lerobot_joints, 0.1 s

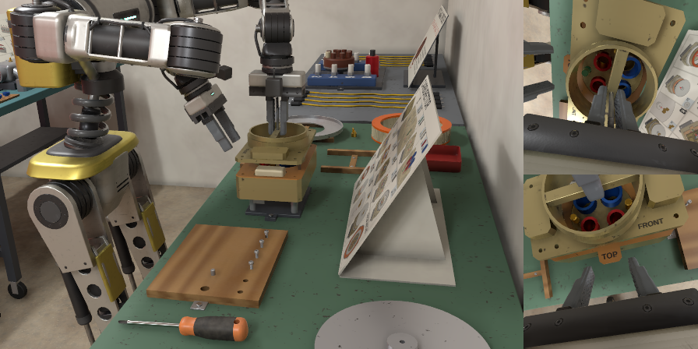R joints 86 7 -106 128 -130 95 -57, 318 11 140, 50 2 -86, 1 -100 -1, 52. L joints 98 16 -105 93 -81 75 -14, 426 9 172, -1 -4 -100, 100 2 -1, 14. Torso joints 471. Base. Camera 693 -1163 529, -24 90 -36, 97 24 -4
{"right_j1.pos": 86.0, "right_j2.pos": 7.4, "right_j3.pos": -106.2, "right_j4.pos": 127.6, "right_j5.pos": -129.5, "right_j6.pos": 95.2, "right_j7.pos": -56.9, "right_grip.pos": 47, "left_j1.pos": 98.3, "left_j2.pos": 16.0, "left_j3.pos": -104.7, "left_j4.pos": 93.4, "left_j5.pos": -81.2, "left_j6.pos": 75.1, "left_j7.pos": -13.7, "left_grip.pos": 13, "t1.pos": 471.1, "forward.pos": 0.0, "left.pos": 0.0, "turn_left.pos": 0.0}

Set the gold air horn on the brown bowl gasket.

{"right_j1.pos": 85.9, "right_j2.pos": 7.2, "right_j3.pos": -106.3, "right_j4.pos": 127.6, "right_j5.pos": -129.5, "right_j6.pos": 95.3, "right_j7.pos": -56.8, "right_grip.pos": 47, "left_j1.pos": 97.8, "left_j2.pos": 15.8, "left_j3.pos": -105.1, "left_j4.pos": 93.3, "left_j5.pos": -81.8, "left_j6.pos": 74.7, "left_j7.pos": -13.7, "left_grip.pos": 0, "t1.pos": 471.4, "forward.pos": 0.0, "left.pos": 0.0, "turn_left.pos": 0.0}
